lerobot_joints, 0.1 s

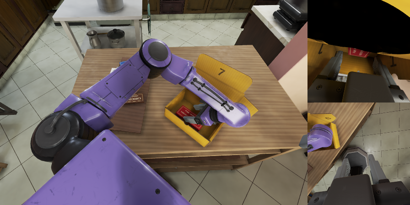R joints 121 55 98 124 -21 -129 119, 378 -165 1170, 20 0 -98, 0 -100 0, 46. L joints 96 8 62 87 -47 -129 31, 471 116 874, 3 66 -75, -100 4 -1, 74. Torso joints 749. Base. Head 40 56. Camera 106 45 1453, 43 36 -83, 64 -77 0
{"right_j1.pos": 121.0, "right_j2.pos": 54.7, "right_j3.pos": 97.8, "right_j4.pos": 123.9, "right_j5.pos": -21.0, "right_j6.pos": -128.7, "right_j7.pos": 118.6, "right_grip.pos": 49, "left_j1.pos": 95.6, "left_j2.pos": 8.2, "left_j3.pos": 61.7, "left_j4.pos": 86.9, "left_j5.pos": -47.5, "left_j6.pos": -128.9, "left_j7.pos": 31.1, "left_grip.pos": 79, "t1.pos": 749.0, "forward.pos": 0.0, "left.pos": 0.0, "turn_left.pos": 0.0, "pan.pos": 39.7, "tilt.pos": 56.2}

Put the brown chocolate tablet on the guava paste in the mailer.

{"right_j1.pos": 121.1, "right_j2.pos": 54.5, "right_j3.pos": 97.7, "right_j4.pos": 123.8, "right_j5.pos": -21.0, "right_j6.pos": -128.7, "right_j7.pos": 118.7, "right_grip.pos": 49, "left_j1.pos": 104.6, "left_j2.pos": 18.4, "left_j3.pos": 63.9, "left_j4.pos": 97.7, "left_j5.pos": -41.7, "left_j6.pos": -127.5, "left_j7.pos": 35.7, "left_grip.pos": 74, "t1.pos": 749.0, "forward.pos": 0.0, "left.pos": 0.0, "turn_left.pos": 0.0, "pan.pos": 39.7, "tilt.pos": 56.2}
